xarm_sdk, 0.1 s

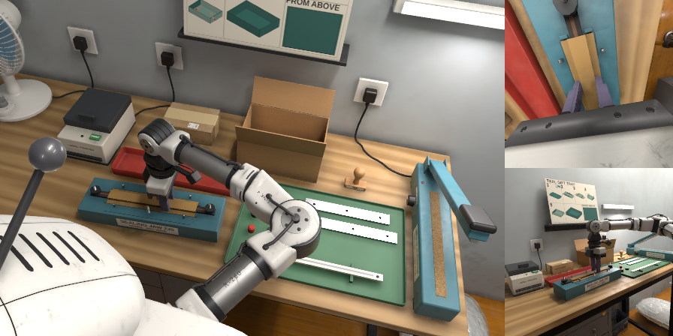R 662 120 71, -1 0 -100, -100 -10 1, 25. Base. Camera 58 -219 945, 66 14 -74, 26 -97 5
arm.set_servo_cartesian([661.8, 120.4, 71.1, 179.4, -0.1, -84.5])
arm.set_gripper_position(196)
base.move(0.0, 0.0, 0.0)

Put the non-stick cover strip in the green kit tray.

arm.set_servo_cartesian([661.8, 120.4, 74.1, 179.5, 0.0, -84.4])
arm.set_gripper_position(151)
base.move(-0.2, -0.1, 0.0)
